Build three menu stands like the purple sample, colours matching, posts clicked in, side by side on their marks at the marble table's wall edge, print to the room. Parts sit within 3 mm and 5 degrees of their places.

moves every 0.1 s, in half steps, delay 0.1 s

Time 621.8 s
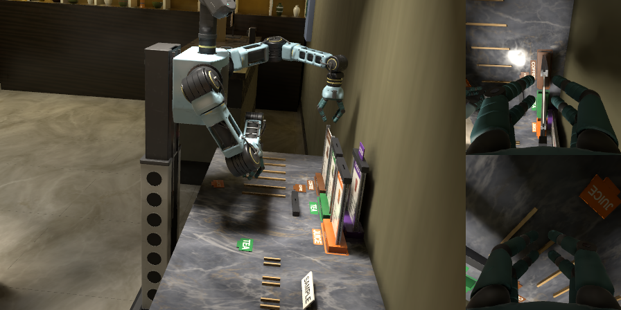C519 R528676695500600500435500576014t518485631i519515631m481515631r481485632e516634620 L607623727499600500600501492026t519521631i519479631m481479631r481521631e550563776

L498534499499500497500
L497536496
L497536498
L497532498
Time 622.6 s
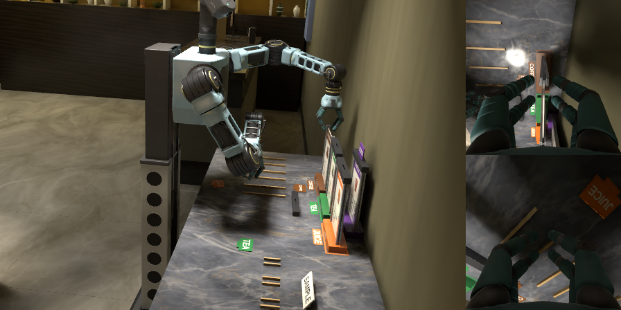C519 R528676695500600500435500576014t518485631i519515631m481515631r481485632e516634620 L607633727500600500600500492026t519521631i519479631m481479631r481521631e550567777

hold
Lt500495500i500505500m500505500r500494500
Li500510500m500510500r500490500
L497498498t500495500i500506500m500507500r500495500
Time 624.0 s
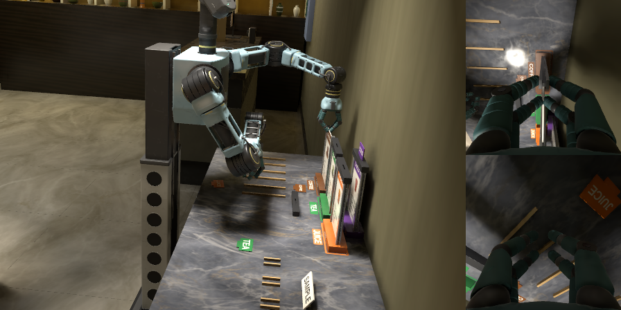C519 R528676695500600500435500576014t518485631i519515631m481515631r481485632e516634620 L607634727500600500600500492008t519513630i519489630m481493628r481506629e550567777

L499492493
hold
L501494498
L503496499
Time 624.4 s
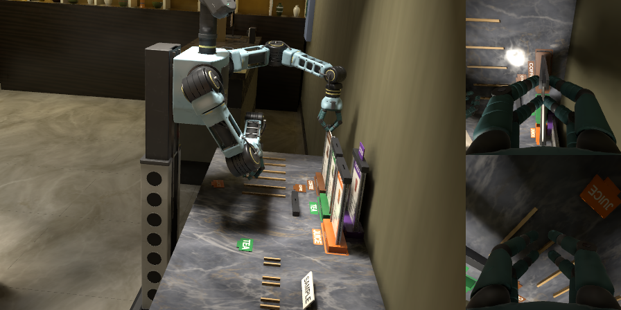C519 R528676695500600500435500576014t518485631i519515631m481515631r481485632e516634620 L608634726500600500600500492008t519513630i519489630m481493628r481506629e551567776

hold
hold
L498496499
L499498502
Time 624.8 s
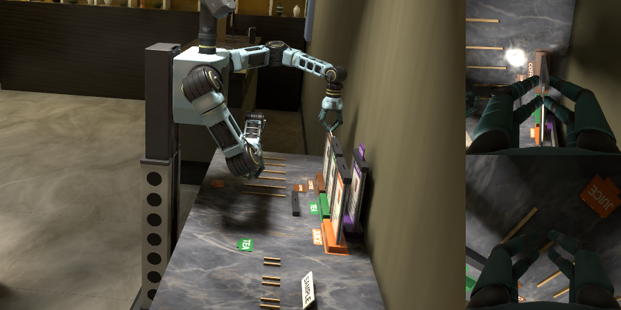C519 R528676695500600500435500576014t518485631i519515631m481515631r481485632e516634620 L608634726500600500600500492008t518513630i519489630m481493628r481506629e551567776

L498500503
L497502505
hold
L497498501t500486494i500522489m500517491r500483491
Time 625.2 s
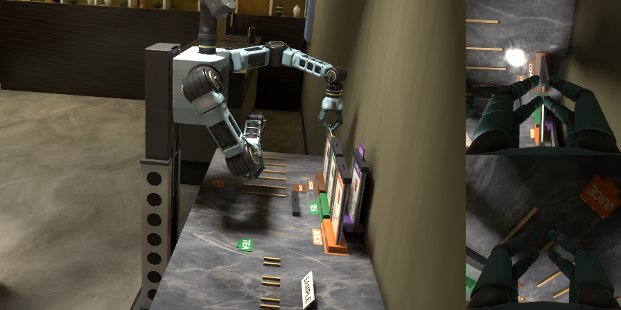C519 R528676695500600500435500576014t518485631i519515631m481515631r481485632e516634620 L608634727500600500600500492008t518513630i519489630m481493628r481506629e550568776

Lt500495498i500508497m500506497r500494497e503492495
Lt500501500i500499500m500499500r500501500
Lt500503500i500497500m500497500r500503500
Lt500505500i500495500m500495500r500505500
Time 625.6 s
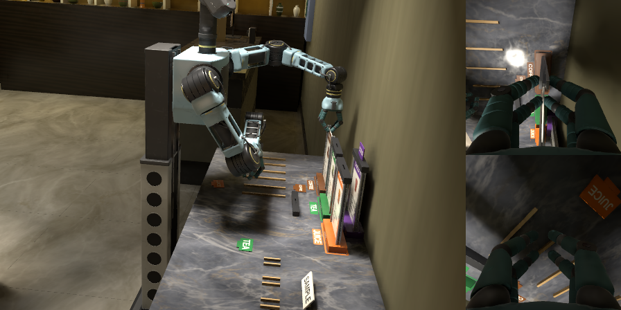C519 R528676695500600500435500576014t518485631i519515631m481515631r481485632e516634620 L608634727500600500600500492012t518515630i519487630m481491629r481509629e551567776

Lt500507500i500492500m500489501r500511501
Lm500490502r500511502
Lt500502501m500492502
L497496498t500500501
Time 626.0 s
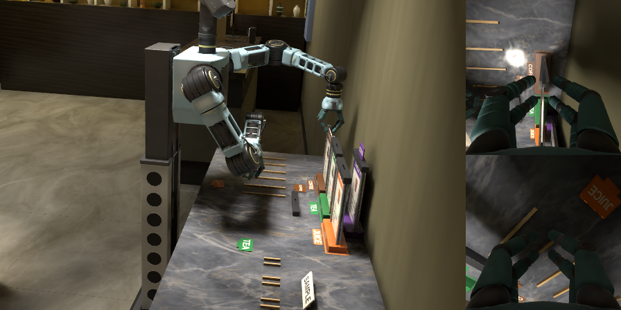C519 R528676695500600500435500576014t518485631i519515631m481515631r481485632e516634620 L609634727500600500600500492026t518521631i519480631m481482630r481519631e551566776

L497490498
L497480498
L498466499m500499500
L498456499
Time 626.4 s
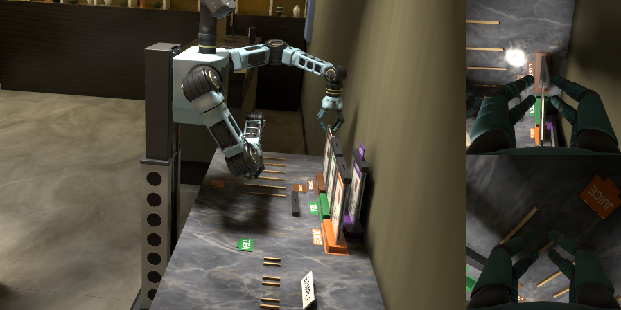C519 R528676695500600500435500576014t518485631i519515631m481515631r481485632e516634620 L608632727501600500600499492026t518521631i519479631m481480631r481520631e550566776

L498450499
L497448498
L497460498
L497474498
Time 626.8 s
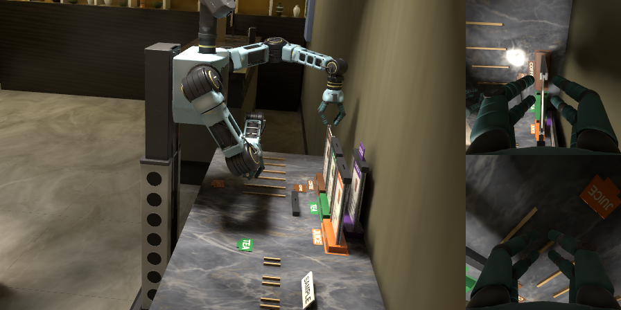C519 R528676695500600500435500576014t518485631i519515631m481515631r481485632e516634620 L608625727501600500600499492026t518521631i519479631m481479631r481520631e550563776

L498486499
L498492499
hold
hold
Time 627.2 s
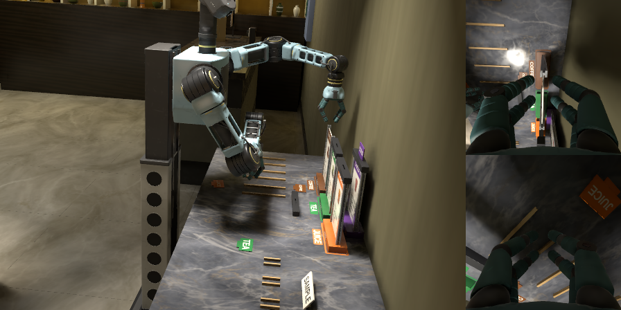C519 R528676695500600500435500576014t518485631i519515631m481515631r481485632e516634620 L608623727500600500600499492026t518521631i519479631m481479631r481520631e550563776

hold
B499499500
B494493500
B484481500
B473469500
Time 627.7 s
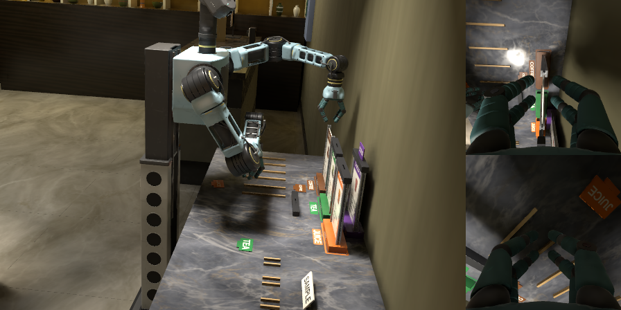C519 R527676694500600500435500576014t518485631i519515631m481515631r481485632e513634617 L608624726500600499600500492026t518521631i519479631m481479631r481520631e547563774

B466462500
B466462500
B472468500
B482480500
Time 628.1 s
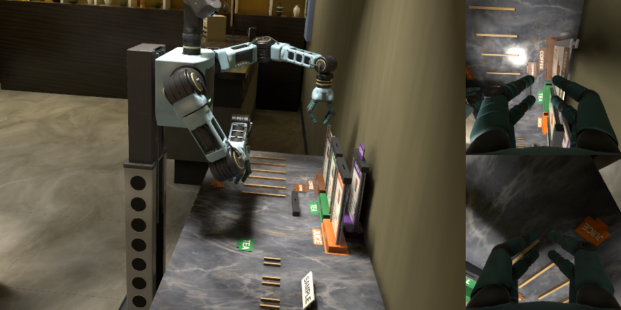C519 R511676679501600501435500576014t518485631i519515631m481515631r481485632e498634604 L590622711501600500600499492026t518521631i519479631m481479631r481520631e532563760

hold
hold
hold
hold
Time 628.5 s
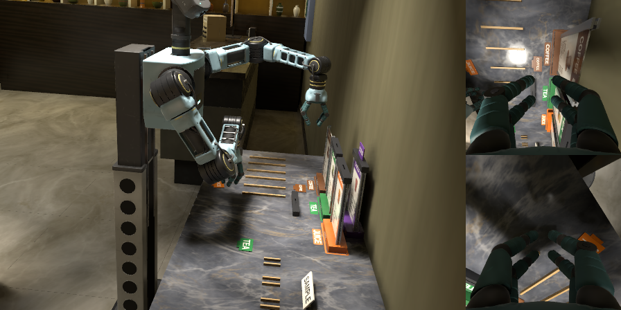C519 R509676678500600500435500576014t518485631i519515631m481515631r481485632e496634603 L589624710500600500600500492026t518521631i519479631m481479631r481520631e530563759

hold
hold
hold
hold
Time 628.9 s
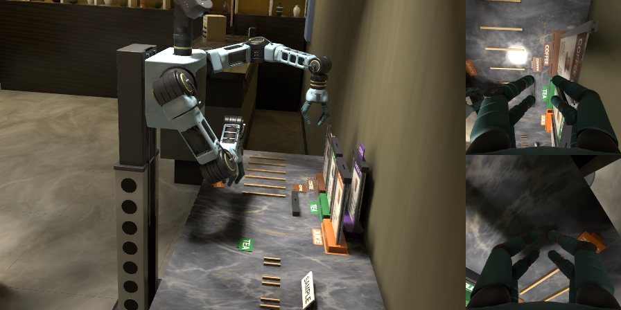C519 R508676677500600500435500576014t518485631i519515631m481515631r481485632e496634603 L588623709501600500600499492026t518521631i519479631m481479631r481520631e530563759

R500500500 L489516478506502497500t500504499i500497500m500496500r500504500
L475534454511506492500t500506499i500494500m500494500r500507500
L462562426514508492500t500506500
L455584408514508492500
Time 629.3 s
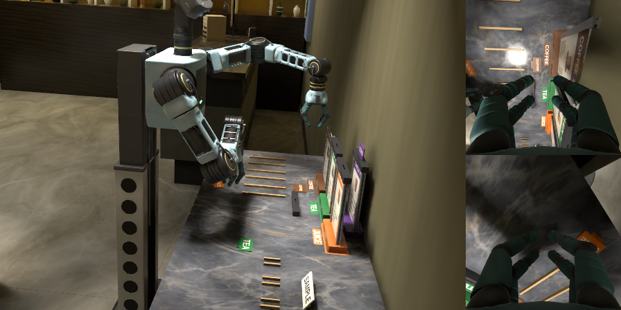C519 R509676678500600500435500576014t518485631i519515631m481515631r481485632e496634603 L587626706503600503599498490033t518525631i519475631m481476631r481524631e531563757

L454600398
L452606393506504497500
L452606390
L452604386500500500500
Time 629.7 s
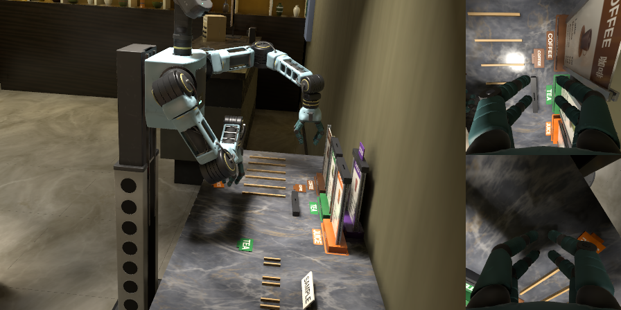C519 R509676677500600500435500576014t518485631i519515631m481515631r481485632e496634603 L580641691505599509599496487038t518527631i519473631m481473631r481527631e537568746

L454600382495498502500
L456594383491498504500e524550413
L462584396487496507500
L469570416487496507500
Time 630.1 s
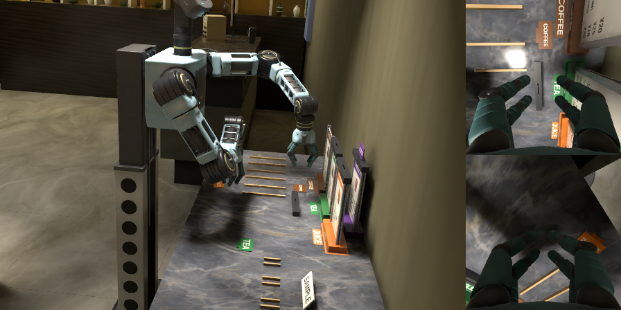C519 R508676677500600500435500576014t518485631i519515631m481515631r481485632e496634603 L573657673504600507599497488038t518527631i519473631m481473631r481527631e541576733

L480552443487496507500
L487536463
L493522480492498502500
L494512490
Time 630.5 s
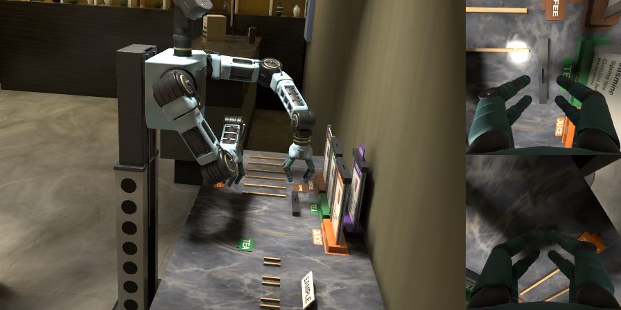C519 R509676677500600500435500576014t518485631i519515631m481515631r481485632e496634603 L570666664500600502599500490038t518527631i519473631m481473631r481527631e542581727

hold
hold
L498500499
hold
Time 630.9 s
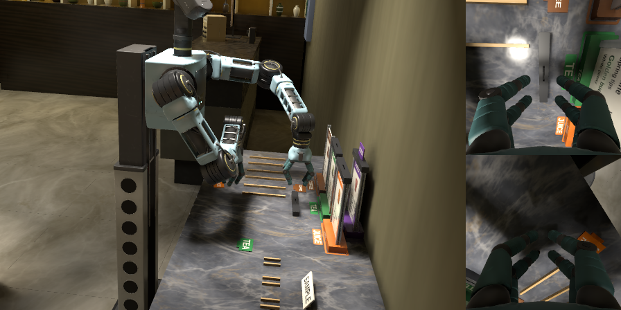C519 R509676677500600500435500576014t518485631i519515631m481515631r481485632e496634603 L570667663500600500600500490038t518527631i519473631m481473631r481527631e542582728

hold
hold
hold
hold
L499498502
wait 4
L498528499
L498558499
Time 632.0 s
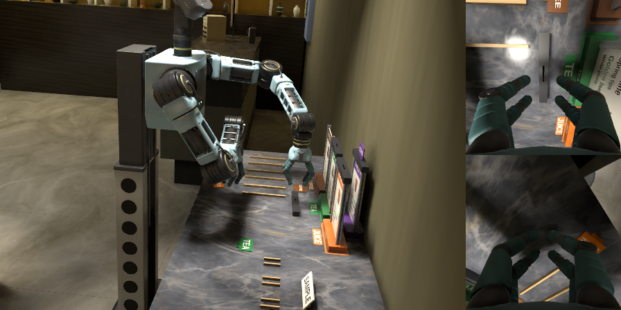C519 R509676677500600500435500576014t518485631i519515631m481515631r481485632e496634603 L570667663500600500600500490038t518527631i519473631m481473631r481527631e542582728

L498584499
L499590497
L498584499
L498572499
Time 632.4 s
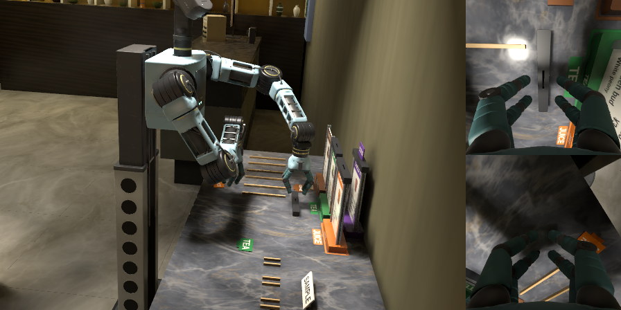C519 R509676677500600500435500576014t518485631i519515631m481515631r481485632e496634603 L570679663500600500600500490038t518527631i519473631m481473631r481527631e541590724

L497552501500500500500
L497534501
hold
hold
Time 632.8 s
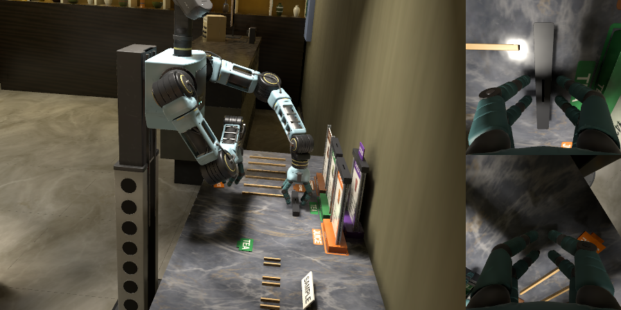C519 R509676677500600500435500576014t518485631i519515631m481515631r481485632e496634603 L570688663499600500600501490038t518527631i519473631m481473631r481527631e540594722

hold
Lt500494500i500505500m500505500r500494500
Lt500488500i500511500m500511500r500488500
Lt500488500i500511500m500511500r500488500
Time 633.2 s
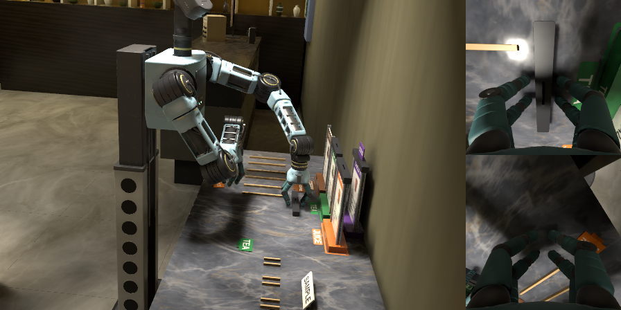C519 R508676677500600500435500576014t518485631i519515631m481515631r481485632e496634603 L570688663499600500600501490033t518524631i519475631m481475631r481525631e540594721

Lt500490500i500511500m500511500r500489500
Lt500499500i500500501m500501500r500499500
Lt500490495i500514494m500515494r500486494
Lt500480490i500528485m500529485r500472485
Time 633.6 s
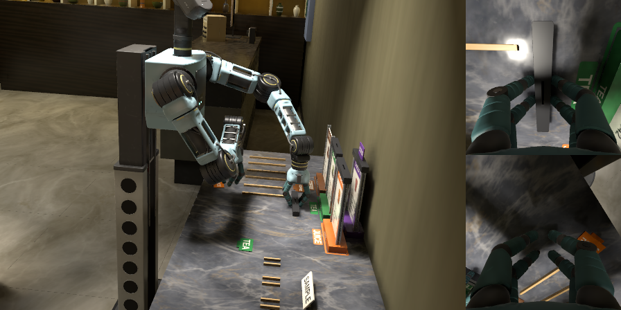C519 R508676677500600500435500576014t518485631i519515631m481515631r481485632e496634603 L570688663500600500600500490021t518518632i519480632m481481632r481518632e540594722

L498500499t500474486i500538477m500538477r500463477
L498498499i500537478
L498488499
L498476499
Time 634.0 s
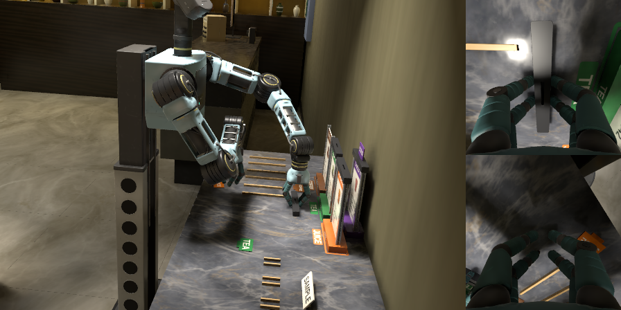C519 R509676677500600500435500576014t518485631i519515631m481515631r481485632e496634603 L570688663499600500600501490017t518515630i519482631m481482631r481516631e540594722

L498456499m500537477
L498442499
L497448501
hold
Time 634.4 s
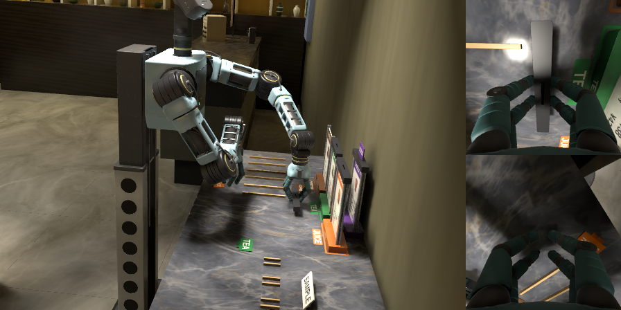C519 R509676677500600500435500576014t518485631i519515631m481515631r481485632e496634603 L570681663500600500600500490017t518515630i519482631m481482631r481516631e541590724

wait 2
L498498499
hold
L499494502
L501474514495496504500
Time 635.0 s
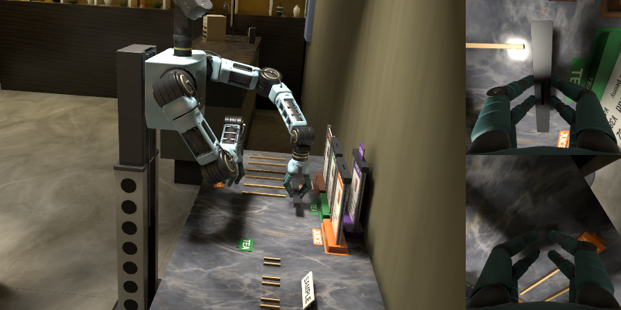C519 R509676677500600500435500576014t518485631i519515631m481515631r481485632e496634603 L570679663499600500600500490017t518515630i519482631m481483631r481516631e541589724

L506446531492492509500
L509416553488490514500
L513392571486488517500t500477488i500537477
L514382588487490515500
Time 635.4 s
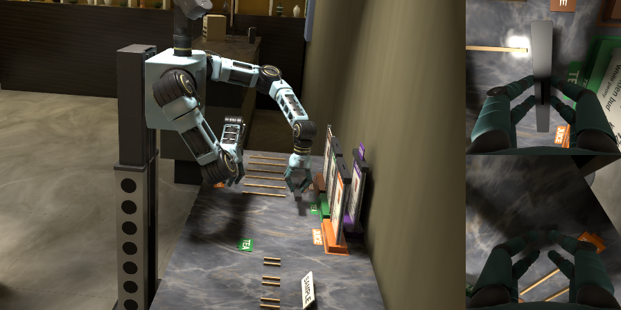C519 R509676677500600500435500576014t518485631i519515631m481515631r481485632e496634603 L571671668495600496600505494017t518515630i519482631m481482631r481516631e541584734

L517378597488490514500e474444600
L523380602491492511500
L531384604494494510500
L539390607
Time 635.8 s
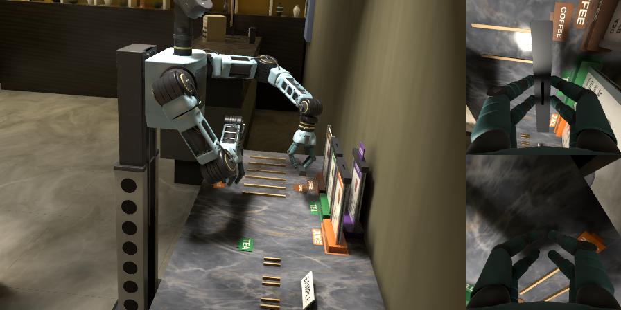C519 R509676677500600500435500576014t518485631i519515631m481515631r481485632e496633603 L574653683489599489599511499017t518515630i519482631m481483631r481516631e536576749

L548396607498500503500
L557400608501502498500
L565406608505504496500
L574414606509506492500
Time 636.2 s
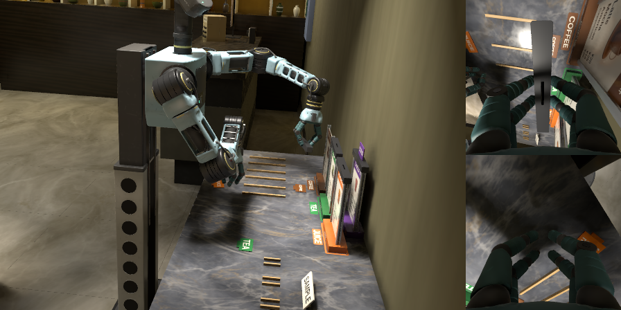C519 R509676677500600500435500576014t518485631i519515631m481515631r481485632e496633603 L582637699487598488599513499017t518515630i519482631m481483631r481516631e532571757

L580422602511508488500
L576436589513510485500
L566452574514512483500
L548470553513512485500
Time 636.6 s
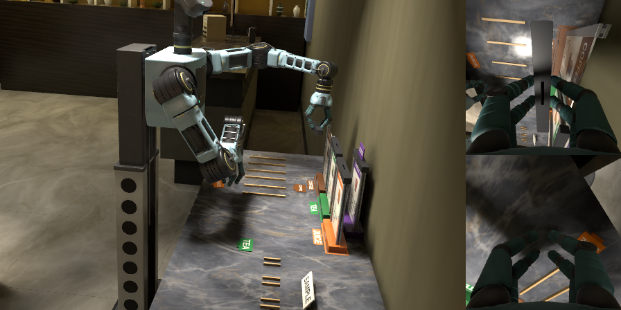C519 R509676677500600500435500576014t518485631i519515631m481515631r481485632e496633603 L595626715493599493600507495017t518515630i519482631m481483631r481516631e532567757

L531484536512510486500
L516492520
L508494509506504494500
L503496504
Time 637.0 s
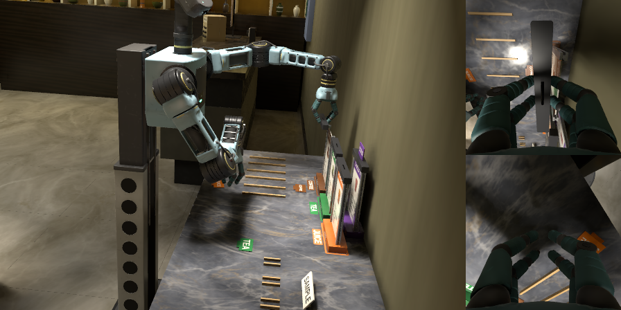C519 R509676677500600500435500576014t518485631i519515631m481515631r481485632e496633603 L600623721499600499600501490017t518515630i519482631m481483631r481516631e532566756

hold
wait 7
L497496496t500477489m500537476r500465479
hold
hold
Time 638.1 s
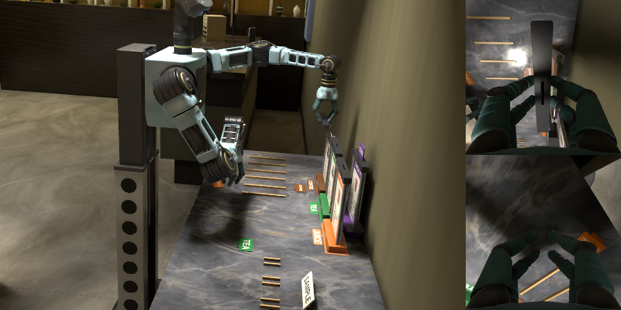C519 R509676677500600500435500576014t518485631i519515631m481515631r481485632e496633603 L601623721500600500599500490017t518515630i519482631m481483631r481516631e532566756

hold
L497498498
L502498492
L514502476501502498500
L526504457
L535504446501504498500
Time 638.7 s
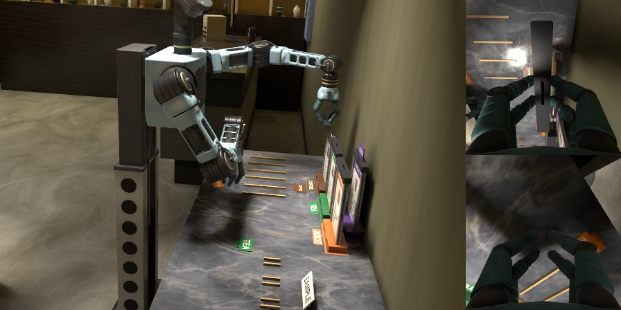C519 R508676678500600500435500576014t518485631i519515631m481515631r481485632e496633603 L603623719500600500599500489017t518515630i519482631m481483631r481516631e534566753

L533508450
L521512466
L510514483
L501510494
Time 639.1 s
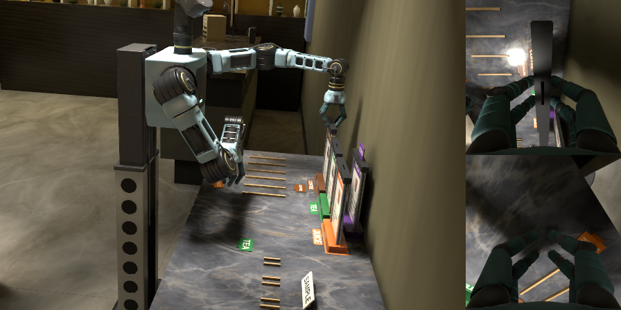C519 R509676677500600500435500576014t518485631i519515631m481515631r481485632e496633603 L607625712500600500599500488017t518515630i519482631m481483631r481516631e538567745

hold
hold
hold
hold
L497498498
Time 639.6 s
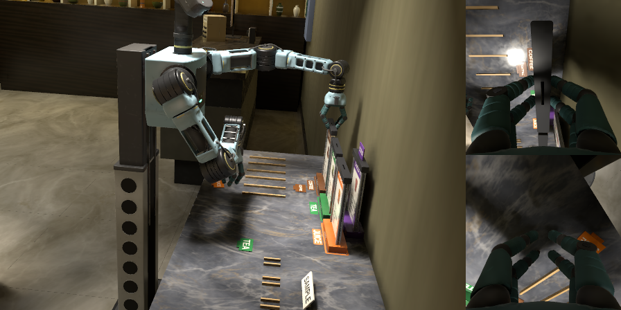C519 R509676677500600500435500576014t518485631i519515631m481515631r481485632e496633603 L607626712500600500599500488017t518515630i519482631m481483631r481516631e538568745

L497500498
L497502498
L497506498
L497510498
L497510498t500478490
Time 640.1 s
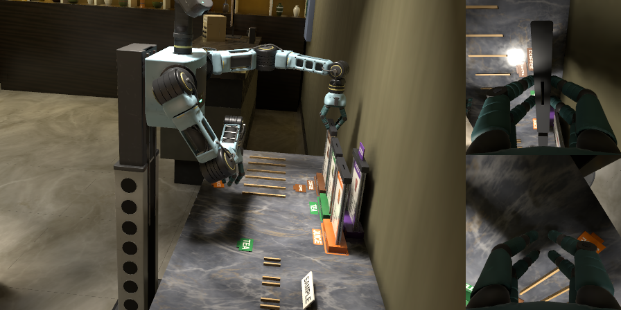C519 R509676677500600500435500576014t518485631i519515631m481515631r481485632e496633603 L607627712500600500599500488017t518515630i519482631m481483631r481516631e538568745

L497512498
L497510498
L497510498
L497512498499502502500
